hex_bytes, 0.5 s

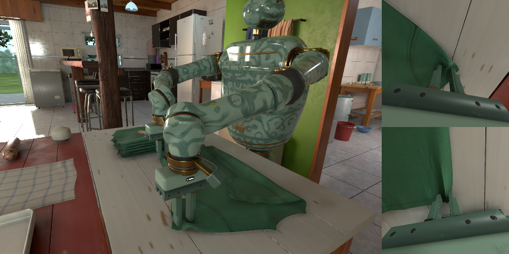R -94 324 710, 1 100 0, -87 0 -50, 17. L -10 324 390, 0 100 1, -86 0 -51, 19. Base. Camera 338, 1 29 96, 100 -2 0

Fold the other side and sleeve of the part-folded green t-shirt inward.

80A7C380B7FD7FA801ECA7F97BF800811807801EAF800800800
